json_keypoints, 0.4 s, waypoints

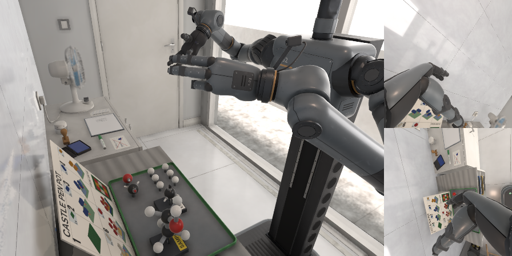R 421 -305 1299, 82 57 -4, 20 -36 -91, 96, tips 17 -13 122, 29 106 123, 6 107 125, -13 40 67. L 566 81 1341, 15 -97 -19, -96 -9 -28, 96, tips 17 13 122, 29 -106 124, 6 -107 125, -13 -40 67. Base. Camera 839 536 1481, -44 -76 -47, -87 49 2
{"right": {"points": [322.1, -373.4, 1304.3, 408.6, -284.0, 1352.0, 432.4, -325.9, 1246.5], "thumb": [16.8, -13.0, 121.8], "index": [29.1, 106.0, 123.5], "middle": [5.6, 107.0, 124.6], "ring": [-13.1, 40.4, 66.7]}, "left": {"points": [548.3, 197.6, 1363.3, 510.5, 75.7, 1325.0, 621.4, 86.3, 1357.0], "thumb": [16.8, 13.0, 121.8], "index": [29.1, -105.9, 123.5], "middle": [5.6, -106.9, 124.6], "ring": [-13.1, -40.1, 67.1]}, "base": [0.0, 0.0, 0.000]}

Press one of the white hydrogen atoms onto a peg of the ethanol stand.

{"right": {"points": [365.4, -308.0, 1257.8, 467.8, -299.0, 1342.7, 479.2, -240.2, 1243.3], "thumb": [16.8, -12.7, 121.9], "index": [29.1, 105.9, 123.5], "ring": [-13.0, 40.4, 66.6]}, "left": {"points": [548.5, 197.5, 1363.4, 510.6, 75.6, 1325.1, 621.6, 86.2, 1357.2], "thumb": [16.8, 12.6, 122.0], "ring": [-12.9, -39.8, 67.5]}, "base": [0.0, 0.0, 0.001]}
